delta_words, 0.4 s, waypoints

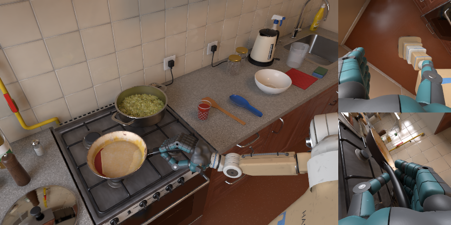R -4 770 639, -96 -3 28, 16 -89 44, 11, tips 0 -26 179, 43 11 183, 14 11 183, -14 11 183, -43 11 183. L -23 420 -198, 0 100 0, 18 0 98, 156, tips 0 97 180, 43 -93 183, 14 -93 183, -14 -93 183, -43 -93 183. Camera 913, 0 67 74, 100 0 0

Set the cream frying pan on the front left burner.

R right 1 down 18 near 51 cw 4 tipleft 3 close 11t500526490i500489495m500489495r500489495l500489495 L near 2 tipaway 0
